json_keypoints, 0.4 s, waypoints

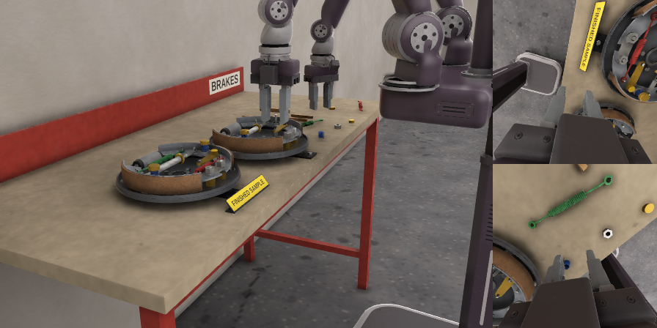R 395 -85 939, 0 1 -100, -51 -86 -1, 40. L 292 384 1014, 1 0 -100, 99 13 1, 32. Base. Camera -231 1315 1269, 51 -80 -32, -84 -54 -2
{"right": {"points": [394.5, -85.4, 1059.0, 410.1, -58.8, 939.2, 379.4, -110.3, 938.8]}, "left": {"points": [290.8, 384.3, 1133.5, 318.0, 387.3, 1013.8, 266.2, 380.7, 1013.2]}, "base": [0.0, 0.0, 0.000]}

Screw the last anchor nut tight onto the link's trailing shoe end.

{"right": {"points": [380.9, -119.6, 1048.9, 382.7, -88.9, 929.1, 380.2, -148.9, 928.7]}, "left": {"points": [290.8, 384.4, 1133.5, 318.1, 387.5, 1013.7, 266.3, 380.8, 1013.2]}}
